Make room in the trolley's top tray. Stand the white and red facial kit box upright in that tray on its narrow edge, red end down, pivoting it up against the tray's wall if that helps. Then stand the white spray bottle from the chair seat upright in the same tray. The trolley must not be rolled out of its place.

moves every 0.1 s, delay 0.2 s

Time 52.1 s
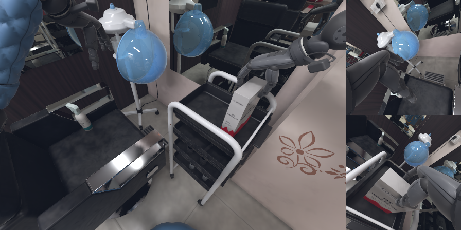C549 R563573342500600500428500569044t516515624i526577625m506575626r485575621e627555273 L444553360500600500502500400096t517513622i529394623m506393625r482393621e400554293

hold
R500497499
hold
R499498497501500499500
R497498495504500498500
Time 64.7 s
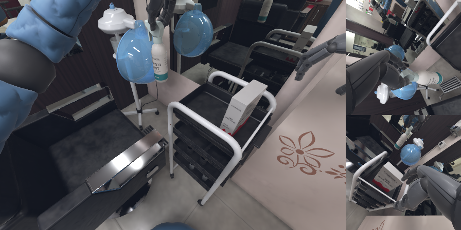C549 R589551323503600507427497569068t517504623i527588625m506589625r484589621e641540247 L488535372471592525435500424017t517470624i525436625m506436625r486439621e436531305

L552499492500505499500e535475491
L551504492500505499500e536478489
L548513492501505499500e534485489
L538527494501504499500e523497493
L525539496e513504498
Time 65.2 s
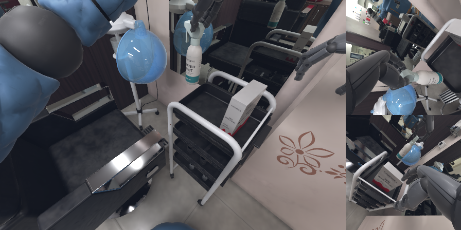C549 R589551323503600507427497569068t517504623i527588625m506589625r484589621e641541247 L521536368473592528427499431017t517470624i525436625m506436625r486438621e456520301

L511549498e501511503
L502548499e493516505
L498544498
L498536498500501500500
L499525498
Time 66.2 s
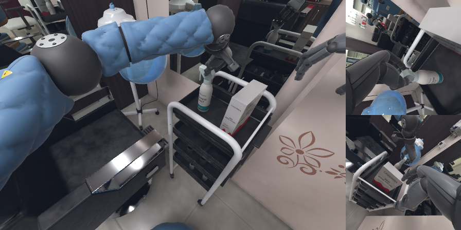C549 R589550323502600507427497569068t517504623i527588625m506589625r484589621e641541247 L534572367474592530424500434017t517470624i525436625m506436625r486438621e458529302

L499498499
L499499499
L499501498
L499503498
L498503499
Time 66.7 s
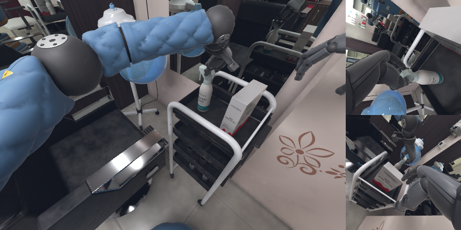C549 R589551323502600507427497569068t517504623i527588625m506589625r484589621e641541247 L534572367474592530424500434017t517470624i525436625m506436625r486438621e458530302

L498502499
L499503498t502484495r500503499
L499505498
L499498499
hold
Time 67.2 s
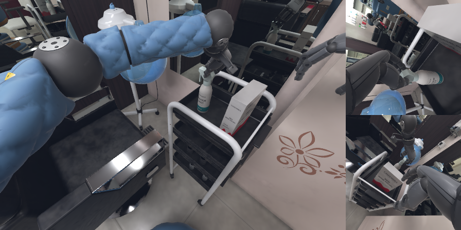C549 R589550323502600507427497569068t517504623i527588625m506589625r484589621e641541248 L534574367475592530424501434017t516470624i525436625m506436625r486438621e458531302

hold
hold
L498498498
hold
L499499499t501492498i500505499m500503499r500501500
Lt499500500i500501500m500501500r500500501
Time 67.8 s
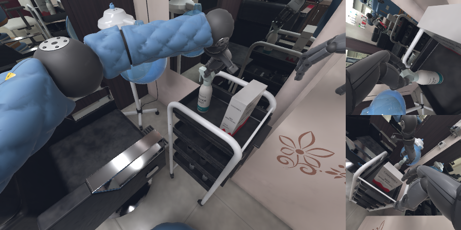C549 R589551323502600507427497569068t517504623i527588625m506589625r484589621e641541248 L534574367474592530424500434017t517470624i525436625m506437625r486439621e458531302

L499499498t500501500i500499500m500499500r500499500
Lt500501500i500498500m500498500r500498500
Lt500501500i500497500m500497500r500497499
Lt500502500i500497500m500497500r500497500
Lt500508500i501492500m500492500r499489500
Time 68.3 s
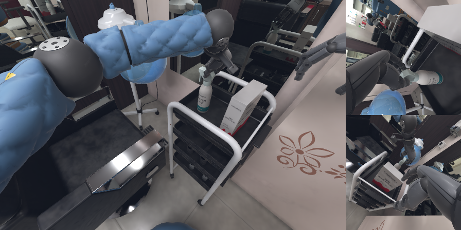C549 R589550323502600507427497569068t517504623i527588625m506589625r484589621e641541248 L534574367474592530424500434021t517472624i525435625m506435625r486438621e458531302

Lt500509500i501492500m500491500r499489500
hold
hold
hold
hold
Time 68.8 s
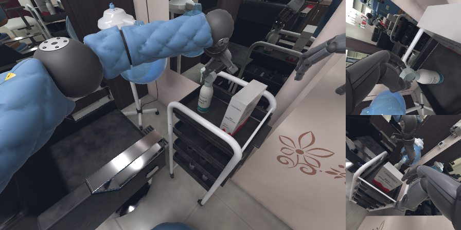C549 R589550323502600507427497569068t517504623i527588625m506589625r484589621e641541247 L534574367474592530424500434038t517481624i526426625m506426625r485426621e458531302

L500494497
L502488495
L503481493
L504474492
L504468493
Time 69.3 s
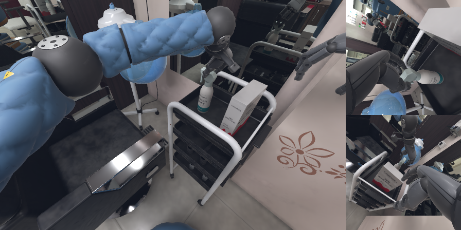C549 R589550323502600507427497569068t517504623i527588625m506589625r484589621e641541247 L535572366474592530424500434040t517482624i526425625m506425625r485425621e458530302

L502463496
L499464498
L499467498e508481493
L499473498e509480493
L499478499e508484493
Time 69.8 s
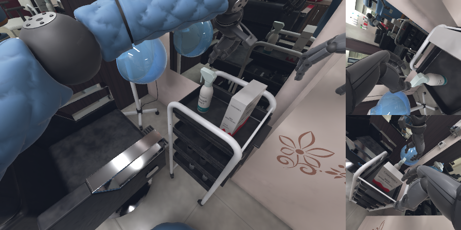C549 R589550323502600507427497569068t517504623i527588625m506589625r484589621e641541247 L537557364474592530424500434040t517482624i526425625m506425625r485425621e461522300

L498486499
hold
hold
hold
hold
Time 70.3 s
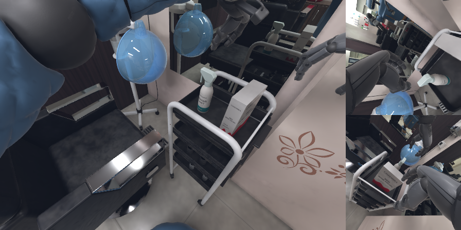C549 R589550323502600507427497569068t517504623i527588625m506589625r484589621e641541248 L537546364474592530424500434040t517482624i526425625m506425625r485425621e463514297

hold
hold
L497499499
hold
hold
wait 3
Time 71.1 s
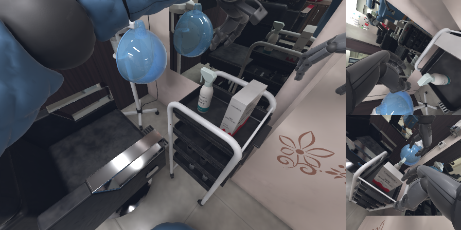C549 R589550323502600507427497569068t517504623i527588625m506589625r484589621e641541248 L536546364474592530425500434040t517482624i526425625m506425625r485425621e463514297

hold
hold
hold
hold
hold
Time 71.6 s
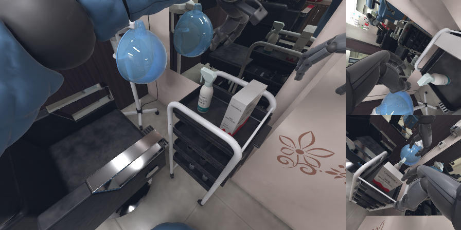C549 R589550323502600507427497569068t517504623i527588625m506589625r484589621e641541248 L536546364474592530424500434040t517482624i526425625m506425625r485425621e463514297

hold
hold
hold
hold
hold
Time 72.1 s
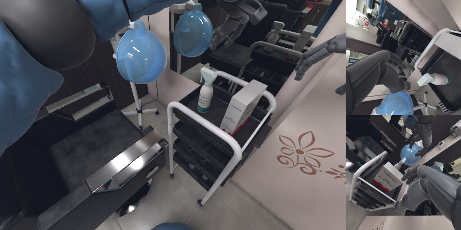C549 R589550323502600507427497569068t517504623i527588625m506589625r484589621e641541248 L536546364474592530424500434040t517482624i526425625m506425625r485425621e463514297

done
